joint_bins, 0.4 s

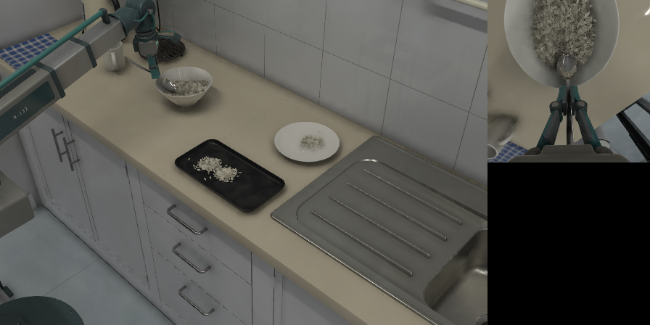R joints -6 100 112 113 -4 -97 -129, 735 61 124, 6 -6 -100, -71 -70 0, 5. Torso joints 557. Base. Camera -259 -1325 1131, 55 54 -64, 69 -72 -2

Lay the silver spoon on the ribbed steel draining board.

134 121 132 132 133 132 123 0 128 128 128 128
